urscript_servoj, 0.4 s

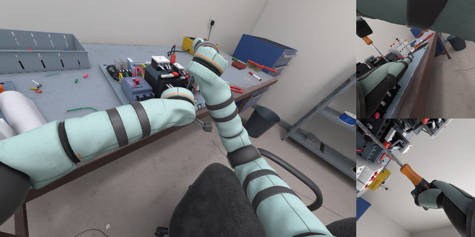R joints 80 48 -8 104 10 -93 -13, 735 -376 228, 38 -92 3, 91 38 16, 0, tips 31 65 77, 15 33 53, 5 34 54. L joints 120 5 -67 60 64 -59 71, 621 -300 7, 10 -32 -94, -76 58 -28, 25, tips 47 -87 63, 22 -121 81, 3 -129 86. Torso joints 11. Base. Head -28 15. Camera 345 -44 316, 61 -45 -65, -41 -88 24
servoj([1.3962, 0.8375, -0.1319, 1.8214, 0.1724, -1.6282, -0.2188]) # right
rq_move(255) # right
set_thumb([0.031, 0.065, 0.077]) # right
set_index([0.015, 0.033, 0.053]) # right
set_middle([0.005, 0.034, 0.054]) # right
servoj([2.0998, 0.0812, -1.1706, 1.0457, 1.1254, -1.0320, 1.2452]) # left
rq_move(176) # left
set_thumb([0.047, -0.087, 0.063]) # left
set_index([0.022, -0.121, 0.081]) # left
set_middle([0.003, -0.129, 0.086]) # left
set_torso([0.011])
set_base([0.000, 0.000, 0.0000])
set_head([-0.4899, 0.2616])

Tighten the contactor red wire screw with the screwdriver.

servoj([1.4116, 0.8031, -0.1615, 1.7989, 0.0821, -1.6911, -0.1912]) # right
set_thumb([0.029, 0.069, 0.073]) # right
set_index([0.016, 0.038, 0.046]) # right
set_middle([0.006, 0.038, 0.049]) # right
servoj([2.1026, 0.0799, -1.1695, 1.0427, 1.1269, -1.0323, 1.2433]) # left
set_index([0.022, -0.120, 0.081]) # left
set_base([0.000, 0.000, -0.0001])
set_head([-0.4890, 0.2643])
